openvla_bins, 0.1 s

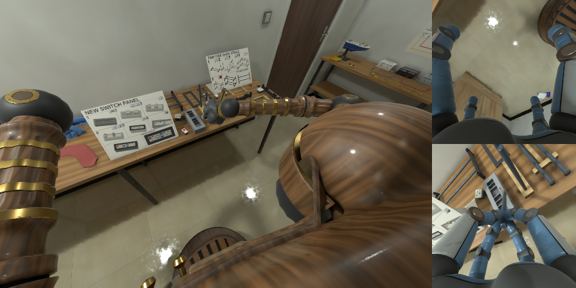R -45 -176 848, -36 -11 93, 40 88 26, 6, tips 0 -13 178, 13 0 178, 0 13 178, -13 0 178. L -711 256 314, 0 62 78, 85 -41 33, 195, tips 0 110 179, 110 0 179, 0 -110 179, -110 0 179. Base. Head -32 51. Camera 1538, 0 -62 -78

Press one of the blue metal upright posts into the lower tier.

127 125 125 116 131 136 0 128 128 128 128 128 128 128 128 128 128 128 128 128 128 128 128 128 128 255 128 128 128 128 128 128 128 128 128 128 128 128 128 128 128 128 128
